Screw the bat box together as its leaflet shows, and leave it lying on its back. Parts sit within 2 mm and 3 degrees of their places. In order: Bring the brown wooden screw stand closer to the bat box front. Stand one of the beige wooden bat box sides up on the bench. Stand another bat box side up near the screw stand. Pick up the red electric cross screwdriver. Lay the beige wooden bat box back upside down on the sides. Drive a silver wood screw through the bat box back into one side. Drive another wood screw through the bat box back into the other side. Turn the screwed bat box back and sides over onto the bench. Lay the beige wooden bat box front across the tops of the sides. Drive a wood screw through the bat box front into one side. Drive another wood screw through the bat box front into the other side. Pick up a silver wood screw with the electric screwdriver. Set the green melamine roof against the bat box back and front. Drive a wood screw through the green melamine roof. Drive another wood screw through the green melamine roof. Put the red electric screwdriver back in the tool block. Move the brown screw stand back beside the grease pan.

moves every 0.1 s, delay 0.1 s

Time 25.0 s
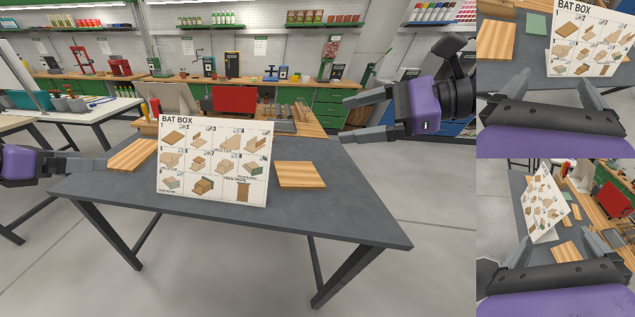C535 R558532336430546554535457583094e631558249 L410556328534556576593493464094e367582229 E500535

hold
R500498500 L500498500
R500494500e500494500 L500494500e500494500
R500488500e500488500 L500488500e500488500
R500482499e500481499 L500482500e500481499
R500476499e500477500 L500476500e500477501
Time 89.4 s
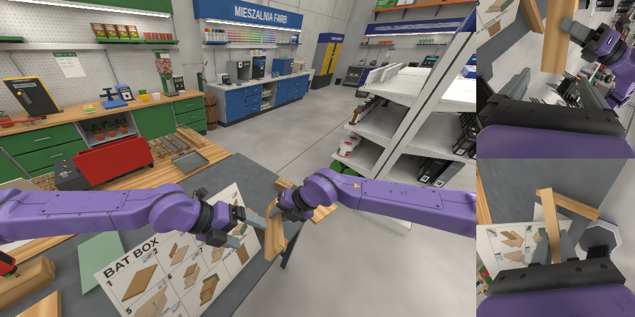C535 R531619336460589520588544480021e616552275 L504594305575566508566425504094e384552271 E500535

R520522552509480492500 L443476513504510517500
R522521549509480492500 L439482514505507518500
R524521548509480492500 L437488517507505518500
R525520546509481492500 L436494520508504518500
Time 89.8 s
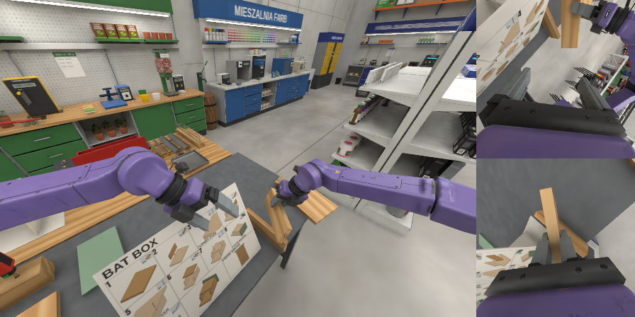C535 R537627355464591520593535507021e610556284 L484587310561579504580440492094e379551263 E500535

R526520543509481492500 L435500521509502518500
R525517539509481491500 L436506522509501518500
R524516535509480491500 L436511523510499518500
R522513530509480491500 L438517524511498518500
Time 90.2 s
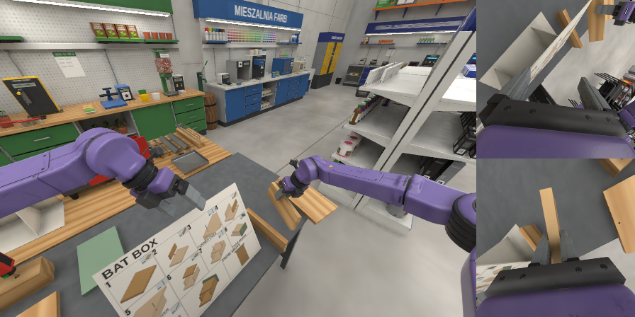C535 R546635370468592521591524533021e604561290 L461587317543589512590459484094e374554256 E500535

R520512526509480492500 L440522526513497518500
R517509521509480492500 L444528527514496518500
R514508516509481492500 L448532527514495518500
R510509510508482493500 L452537527514494517500
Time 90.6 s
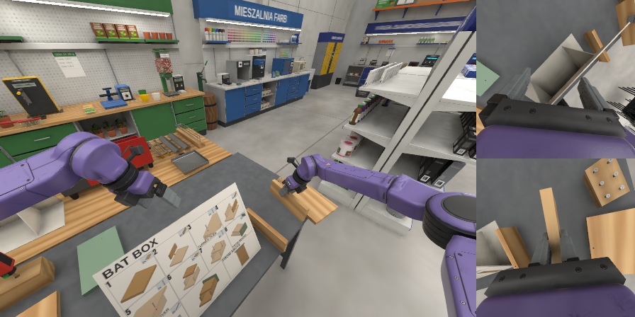C535 R553639379472593524582510557021e601565293 L440595326523593527597481483094e371559250 E500535

R506514506507485494500 L459536526513494515500
R503528503 L473526518509496510500
R501539501502496498500 L487513509505497506500
R501536500
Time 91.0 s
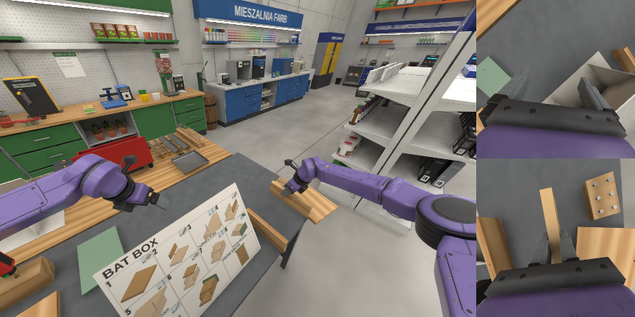C535 R555646382474593526572501570021e601569295 L427606334507591541599498487094e370564248 E500535

R501523500
R501510499
R500505499
hold
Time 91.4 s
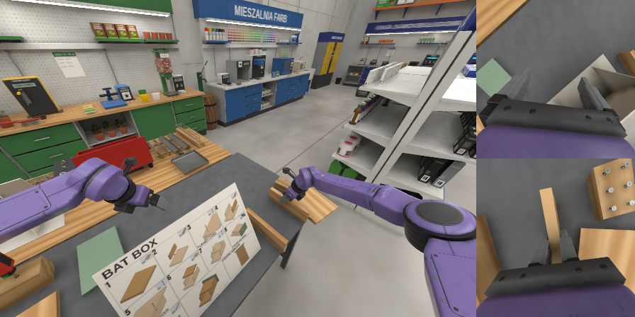C535 R555655382474593526571500570021e599572295 L427606334505591541599500488094e369564248 E500535

R500501500500500500519 L499500500
R500501500
hold
hold
